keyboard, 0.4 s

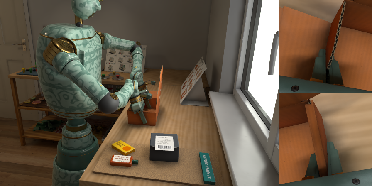R 34 581 1219, 37 93 -8, -15 -2 -99, 8. L 69 589 1457, 40 91 -7, -16 -1 -99, 2. Base. Camera 610, 0 32 95, 100 -1 0

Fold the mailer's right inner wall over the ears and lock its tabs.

R> d1 f1 s1 i2 x8 L> x2
